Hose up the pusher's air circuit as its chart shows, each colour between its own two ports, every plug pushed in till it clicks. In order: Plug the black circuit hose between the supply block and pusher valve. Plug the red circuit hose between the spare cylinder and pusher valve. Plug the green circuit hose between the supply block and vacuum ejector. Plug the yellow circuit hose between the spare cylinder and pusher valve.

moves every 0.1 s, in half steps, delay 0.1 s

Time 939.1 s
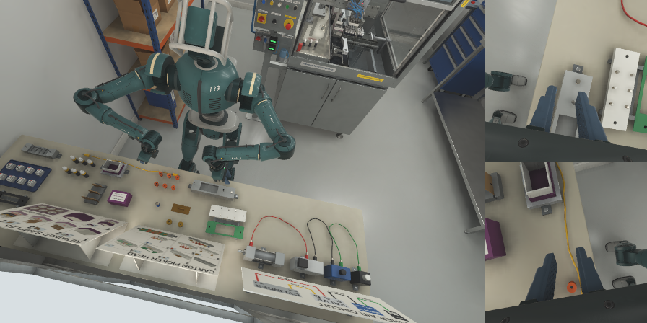C559 R398743390458590509518499598027e353677418 L503743368539592493483500402027e553676375

B498463500
B498464500
B498464499
B498465499
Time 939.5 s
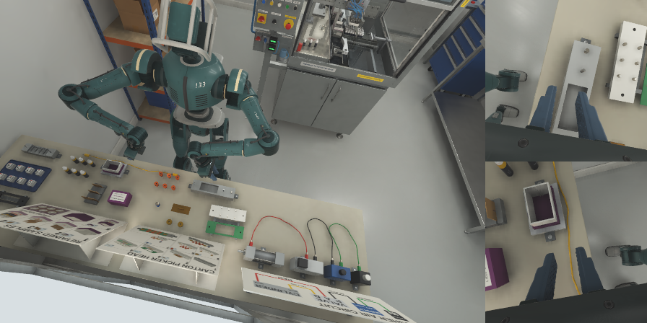C559 R382743394458590509518499598027e337677422 L487743372539592493482500402027e538676379

B498466500
B498467500
B498468500
B498470500
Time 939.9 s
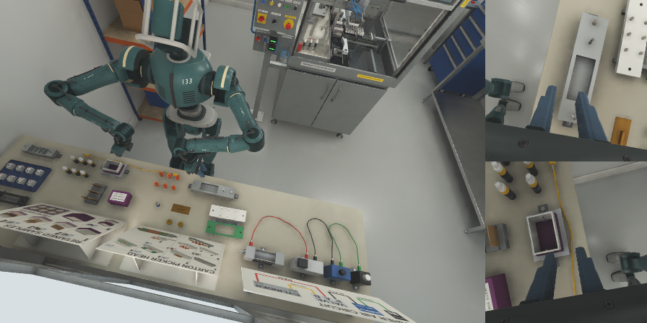C559 R368743398458590509518499598027e323677425 L473743375539592493482500402027e524676382

B498471500
B498471500
B499472499
B499473499
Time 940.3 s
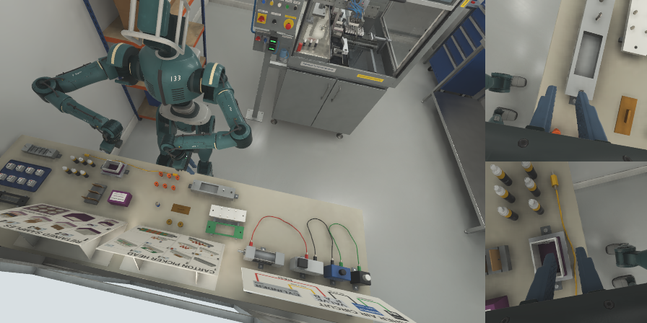C559 R356743401458590509518499598027e311677428 L461743378539592493482500402027e511676385

L500500500 B499475500
B498476500
B498477500
B499478500
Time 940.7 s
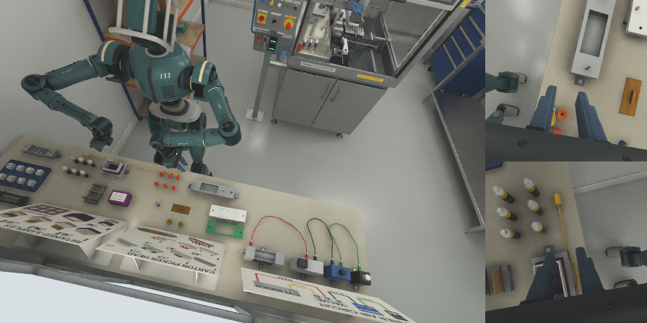C559 R345743404458590509518499598027e301677431 L450743381539592493482500402027e501676388

B499480500
B499482500
B499483500
B499484500
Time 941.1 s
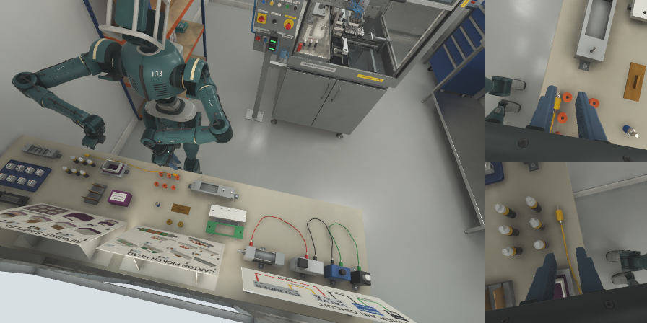C559 R337743406458590509518499598027e293677433 L442743383539592493482500402027e493676390

B499485500
B499487500
B500488500
B500490500
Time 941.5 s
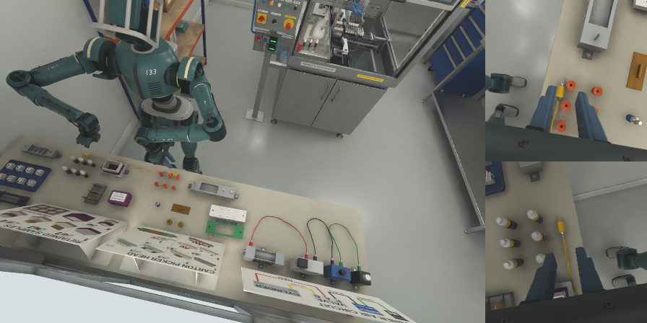C559 R331743407458590509518499598027e287677434 L436743385539592493482500402027e487676391

B499491500
B499493499
B500494499
B500496500
